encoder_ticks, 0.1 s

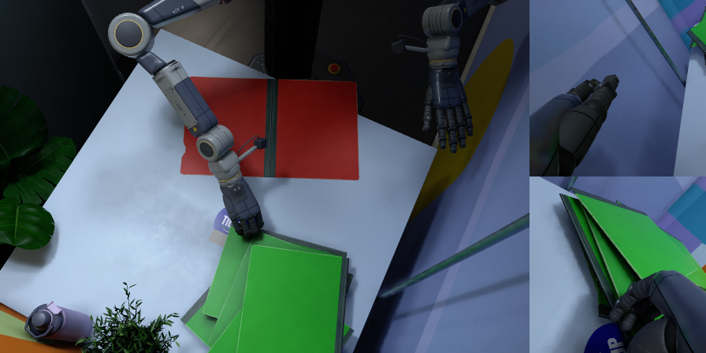R joints 74 76 -116 87 45 -17 37, 545 -355 782, 22 2 -98, 97 14 22, 34, tips 15 20 124, 21 70 124, 4 67 121, -13 75 122, -28 77 109. L joints 53 60 -86 121 21 -69 52, 506 115 950, 36 -8 -93, -91 20 -37, 29, tips 55 -104 74, 26 -143 97, 4 -153 102, -18 -145 97, -40 -123 85. Torso joints 530. Camera 890 -437 2089, -32 11 -94, 32 95 0
2889,2918,724,3033,2563,1856,2468,34,15,20,124,21,70,124,4,67,121,-13,75,122,-28,77,109,2651,2731,1071,3424,2281,1263,2635,29,55,-104,74,26,-143,97,4,-153,102,-18,-145,97,-40,-123,85,530

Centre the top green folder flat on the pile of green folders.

2861,2907,725,3004,2572,1850,2470,40,15,20,124,21,75,125,4,75,125,-13,75,122,-28,77,109,2647,2732,1074,3420,2285,1263,2635,29,55,-104,74,27,-143,97,4,-153,102,-17,-145,98,-40,-122,85,529
